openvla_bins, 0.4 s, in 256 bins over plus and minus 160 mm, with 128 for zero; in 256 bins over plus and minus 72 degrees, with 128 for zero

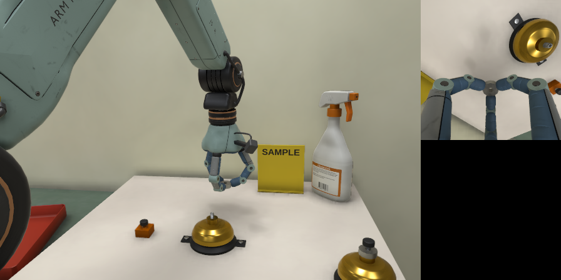R 33 107 751, 4 96 26, -99 7 -9, 21, tips 0 -19 132, 16 9 132, -15 9 131. Base. Camera 362, -4 -97 -25

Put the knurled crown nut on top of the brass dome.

108 131 61 126 87 117 10 128 128 128 128 128 128 128 128 128 128 128 128
